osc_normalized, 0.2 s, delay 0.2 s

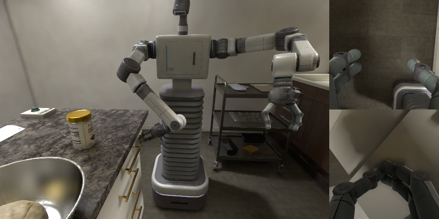R 439 -217 11, 0 -87 -49, 70 -35 62, 0, tips 0 -7 145, 12 3 146, -12 1 145. L 621 379 205, 33 0 -95, -1 -100 0, 72, tips 0 45 146, 12 -43 147, -12 -44 147. Camera 1236 -2 493, -93 -10 -35, -10 100 -1

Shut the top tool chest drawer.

[0.002, 0.000, 0.000, 0.000, 0.000, 0.000, 1.00, 0.000, 0.000, 0.000, 0.000, 0.000, 0.000, 0.000, 0.000, 0.000, 0.000, 0.003, 0.000, 0.000, 0.000, 0.000, -0.14, 0.000, 0.000, 0.000, 0.000, 0.000, 0.000, 0.000, 0.000, 0.000]
